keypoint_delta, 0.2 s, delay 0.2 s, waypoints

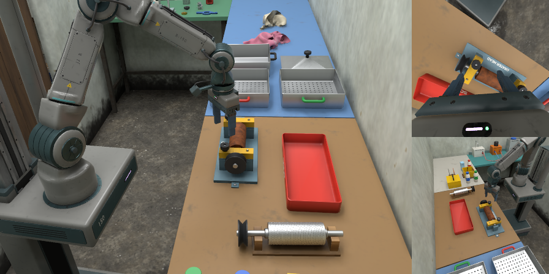R 25 629 1008, 1 100 0, -48 1 88, 77. Camera 1647, -3 55 83, 100 5 0

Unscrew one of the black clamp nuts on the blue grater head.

R498547486466500529535500470
